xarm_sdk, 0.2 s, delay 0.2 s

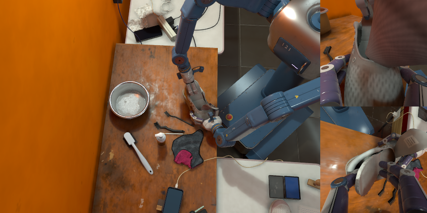R 473 -235 116, -3 45 -89, 53 76 37, 24, tips 0 -21 145, 12 20 147, -12 20 147. L 493 -146 38, -23 -85 -47, -97 26 0, 88, tips 0 52 145, 12 -54 146, -12 -53 147. Camera 992 173 1576, -21 -29 -93, -76 65 -3
right.set_servo_cartesian([472.9, -235.4, 115.8, 157.6, -15.4, 151.5])
right.set_gripper_position(159)
right.move_thumb(0.0, -20.9, 145.4)
right.move_index(11.5, 19.9, 146.7)
right.move_middle(-11.5, 19.8, 146.6)
left.set_servo_cartesian([493.1, -146.4, 38.1, -180.0, -62.1, -104.9])
left.set_gripper_position(596)
left.move_thumb(0.0, 52.1, 145.2)
left.move_index(11.5, -54.2, 146.4)
left.move_middle(-11.5, -52.8, 146.6)

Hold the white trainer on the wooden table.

right.set_servo_cartesian([475.6, -218.1, 95.4, 157.5, -15.4, 151.1])
right.set_gripper_position(160)
right.move_thumb(0.0, -20.4, 145.9)
right.move_index(11.5, 19.5, 146.9)
right.move_middle(-11.5, 19.4, 146.8)
left.set_servo_cartesian([493.1, -146.8, 38.3, -180.3, -62.2, -104.7])
left.set_gripper_position(497)
left.move_thumb(0.0, 17.3, 141.5)
left.move_index(11.5, -20.0, 143.4)
left.move_middle(-11.5, -19.5, 143.6)
